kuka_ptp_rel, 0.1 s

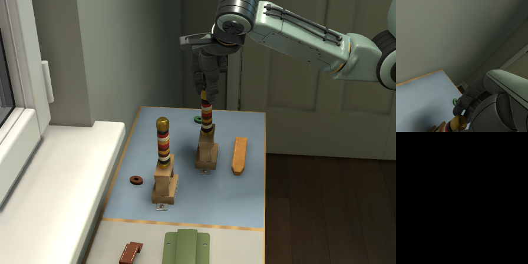R joints -31 4 112 -38 -105 66, 510 120 188, 0 0 -100, 65 -76 0, 20, tips 18 36 148, 31 75 150, 8 75 150, -13 51 68. Torso joints 772. Camera 33 1152 813, 37 -76 -54, -90 -43 0

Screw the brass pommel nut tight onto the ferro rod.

PTP_REL {A1 1.02, A2 -1.57, A3 1.79, A4 2.25, A5 3.49, A6 -5.53}
GRIP(23.2)
SET_thumb({thumb_x 0.2, thumb_y -1.3, thumb_z 0.0})
SET_index({index_x 0.2, index_y 2.8, index_z 0.2})
SET_middle({middle_x 0.0, middle_y 1.9, middle_z -0.1})
